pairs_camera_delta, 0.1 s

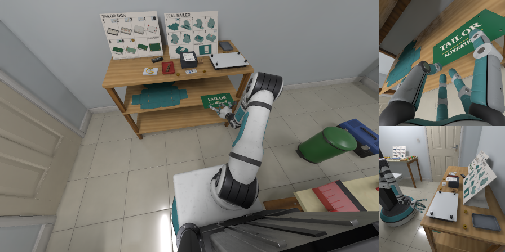R 247 -155 1048, -28 -53 80, 5 83 56, 25, tips 0 -12 147, 86 -28 146, 14 21 155, -12 22 155, -86 -27 146. Base. Head -11 55. Camera 1363, 0 -57 -82

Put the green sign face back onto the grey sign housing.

position x=+25 y=+3 z=+51 rotation rx=+7.7 ry=+2.4 rz=+3.6 grip=+1 thumb thumb_x=+0 thumb_y=+1 thumb_z=+0 index index_x=-1 index_y=+0 index_z=+1 middle middle_x=+0 middle_y=+0 middle_z=+0 ring ring_x=+0 ring_y=+0 ring_z=+0 little little_x=+1 little_y=+0 little_z=+1 | base forward=+0 left=+0 turn_left=+0.0
